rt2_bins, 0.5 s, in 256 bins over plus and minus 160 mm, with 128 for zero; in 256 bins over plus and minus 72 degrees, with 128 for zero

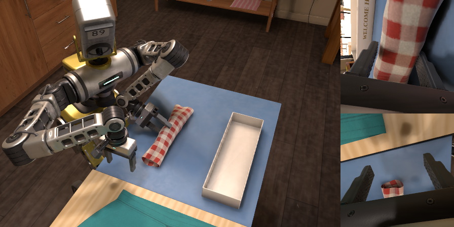R 415 -201 892, -1 0 -100, -94 -35 1, 80. L 343 75 804, 82 31 -49, -46 -18 -87, 59. Base. Camera 995 -549 1726, -52 52 -68, 71 71 0

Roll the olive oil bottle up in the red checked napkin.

0 128 128 128 128 128 128 70 127 127 143 109 176 124 75 128 128 128
